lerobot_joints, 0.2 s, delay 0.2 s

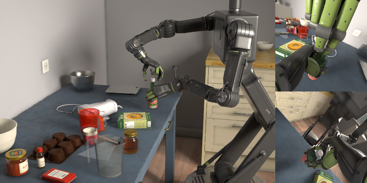R joints 85 -1 -100 47 120 -105 -132, 456 -6 199, -1 0 -100, -100 -3 1, 55, tips 15 12 124, 24 82 125, 7 82 125, -10 40 66, -22 40 59. L joints 10 16 -54 103 -38 -53 125, 470 -20 102, 53 -63 -57, -81 -57 -11, 29, tips 18 -19 123, 21 -60 124, 2 -67 125, -13 -70 121, -29 -64 109. Torso joints 453. Camera 588 2037 753, -2 -96 -29, -100 3 -1
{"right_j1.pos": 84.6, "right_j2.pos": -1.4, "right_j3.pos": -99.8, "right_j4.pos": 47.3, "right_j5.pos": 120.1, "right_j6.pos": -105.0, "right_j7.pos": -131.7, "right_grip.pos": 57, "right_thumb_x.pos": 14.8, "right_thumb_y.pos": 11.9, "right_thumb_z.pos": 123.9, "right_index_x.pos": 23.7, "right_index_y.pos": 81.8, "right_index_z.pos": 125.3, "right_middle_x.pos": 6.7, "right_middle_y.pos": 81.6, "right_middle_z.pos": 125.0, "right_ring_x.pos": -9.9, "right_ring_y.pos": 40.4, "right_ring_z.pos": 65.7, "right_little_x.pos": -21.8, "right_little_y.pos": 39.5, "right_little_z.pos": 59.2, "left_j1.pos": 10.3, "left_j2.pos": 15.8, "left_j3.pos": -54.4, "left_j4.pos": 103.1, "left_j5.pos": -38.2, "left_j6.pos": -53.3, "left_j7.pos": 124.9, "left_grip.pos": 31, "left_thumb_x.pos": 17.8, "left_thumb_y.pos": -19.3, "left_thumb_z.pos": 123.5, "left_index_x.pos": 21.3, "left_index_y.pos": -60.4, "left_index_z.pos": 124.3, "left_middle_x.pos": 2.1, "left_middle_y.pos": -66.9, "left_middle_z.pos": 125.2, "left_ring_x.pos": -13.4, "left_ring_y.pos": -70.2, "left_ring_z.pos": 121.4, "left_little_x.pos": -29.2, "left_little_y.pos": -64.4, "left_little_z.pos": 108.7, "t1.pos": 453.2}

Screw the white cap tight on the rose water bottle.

{"right_j1.pos": 84.6, "right_j2.pos": -1.3, "right_j3.pos": -99.8, "right_j4.pos": 47.4, "right_j5.pos": 120.1, "right_j6.pos": -105.0, "right_j7.pos": -131.7, "right_grip.pos": 57, "right_thumb_x.pos": 14.8, "right_thumb_y.pos": 11.5, "right_thumb_z.pos": 124.0, "right_index_x.pos": 23.7, "right_index_y.pos": 81.6, "right_index_z.pos": 125.1, "right_middle_x.pos": 6.7, "right_middle_y.pos": 80.9, "right_middle_z.pos": 125.0, "right_ring_x.pos": -9.9, "right_ring_y.pos": 40.4, "right_ring_z.pos": 65.6, "right_little_x.pos": -21.7, "right_little_y.pos": 39.5, "right_little_z.pos": 59.3, "left_j1.pos": 10.4, "left_j2.pos": 15.8, "left_j3.pos": -54.4, "left_j4.pos": 103.4, "left_j5.pos": -37.9, "left_j6.pos": -53.7, "left_j7.pos": 124.5, "left_grip.pos": 16, "left_thumb_x.pos": 19.6, "left_thumb_y.pos": -62.2, "left_thumb_z.pos": 107.5, "left_index_x.pos": 20.3, "left_index_y.pos": -42.0, "left_index_z.pos": 117.6, "left_middle_x.pos": 2.9, "left_middle_y.pos": -56.7, "left_middle_z.pos": 121.3, "left_ring_x.pos": -12.6, "left_ring_y.pos": -66.1, "left_ring_z.pos": 120.4, "left_little_x.pos": -27.1, "left_little_y.pos": -60.8, "left_little_z.pos": 107.9, "t1.pos": 453.3}
